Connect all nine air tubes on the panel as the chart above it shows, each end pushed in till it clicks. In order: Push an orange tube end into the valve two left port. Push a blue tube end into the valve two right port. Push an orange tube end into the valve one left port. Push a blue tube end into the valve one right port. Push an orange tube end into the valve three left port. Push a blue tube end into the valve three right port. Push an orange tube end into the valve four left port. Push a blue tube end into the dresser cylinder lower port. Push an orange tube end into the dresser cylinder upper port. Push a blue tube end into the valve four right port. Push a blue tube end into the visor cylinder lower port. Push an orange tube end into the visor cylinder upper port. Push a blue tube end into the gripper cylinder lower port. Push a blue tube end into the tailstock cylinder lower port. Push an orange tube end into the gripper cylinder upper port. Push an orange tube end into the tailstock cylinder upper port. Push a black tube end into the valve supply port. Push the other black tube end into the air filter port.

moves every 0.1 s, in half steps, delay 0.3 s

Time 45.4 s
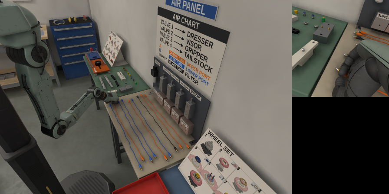C537 R433719525486592537592498540000t523544629i526564627m508553589r487548580e380670410

Rt501504498i500501502m500500499r500500499
Rm500500496r500500497
Ri499501502r500500496
Rm500500496r500500496
Rm500500497r500501497
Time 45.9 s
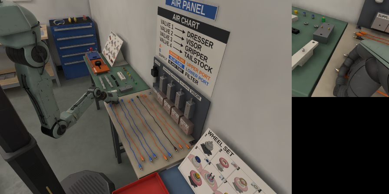C537 R433719525486592537592498540000t522546630i526561628m508553589r487548579e380670410

hold
R499518496t500501498i499504502m500499500r500501500
Rt500496499i498509502m500500503r500499503
Rt500491501i498514503m500499504r500499505
Rt500492500i498514504m500499504r500499505
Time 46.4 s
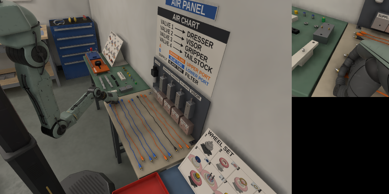C537 R433719526486592537592498540000t522546630i526561628m508553583r487549574e380670410

Ri498514505m500500503
Ri497512505m500501502
Rt500499500i497512506
Ri497512506
R501514498i497513507
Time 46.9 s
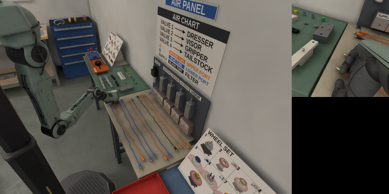C537 R432719525486592537592498540004t522538629i525570627m508552588r487548580e380670410

R501508498i497513508
R504500499i497513508
R504492499
R502488499
R502482499499498502500i499502501
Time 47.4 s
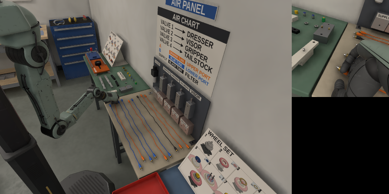C537 R432718525486592537592498540008t522537629i524575629m508553589r487548580e380670410

R503476495501496502500i500496499
R507476488501494502500i501492496
R509478483500492500500i501492496
R513482481500492500500i501495497
R510490484
